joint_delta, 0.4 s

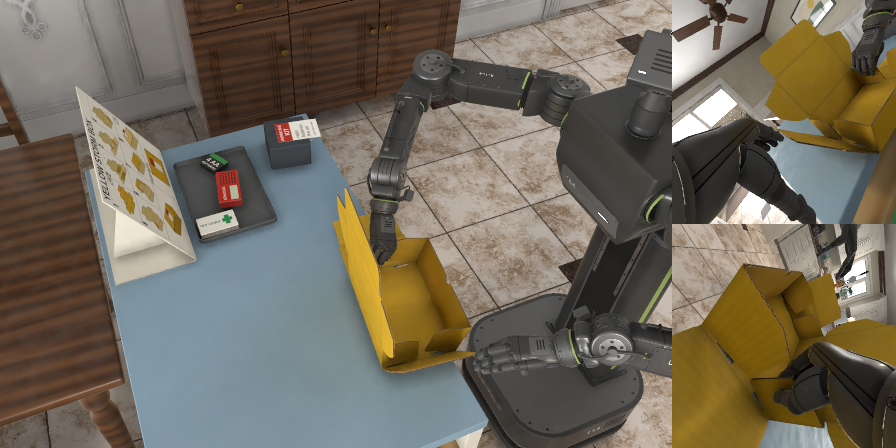R joints 91 47 -106 97 98 -30 -49, 576 -120 868, 43 -1 -90, 9 100 4, 0, tips 10 34 104, 17 44 105, 5 43 105, -10 43 102, -25 42 92. L joints 74 86 -77 127 63 -32 29, 496 265 968, 35 -17 -92, -83 41 -39, 81, tips 12 10 103, 18 -89 104, 3 -90 105, -11 -90 102, -24 -88 86. Torso joints 648. Base. Camera 1000 731 2046, -24 -62 -74, -93 37 -1

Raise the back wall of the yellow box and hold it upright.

R495497500493507498495500t507531482i499483491m499490495r500497499l499499500 L439495471493361564589500t500501500i500500500m499500500r500500500l500501501 B500500500
